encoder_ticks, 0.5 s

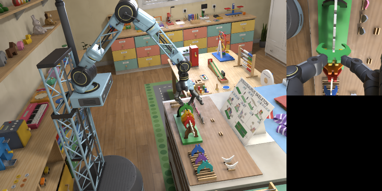R joints 8 39 9 108 -10 32 0, 700 -1 226, 3 1 -100, 99 14 3, 23, tips 0 -25 175, 30 105 172, 0 22 178, -30 100 175. Torso joints 619. Camera 611 -1371 1071, -12 87 -48, 99 7 -12
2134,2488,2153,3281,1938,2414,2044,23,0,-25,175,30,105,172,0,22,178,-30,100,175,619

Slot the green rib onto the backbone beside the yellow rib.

2131,2498,2148,3281,1938,2403,2050,9,0,-11,171,30,109,169,0,1,170,-30,100,175,619
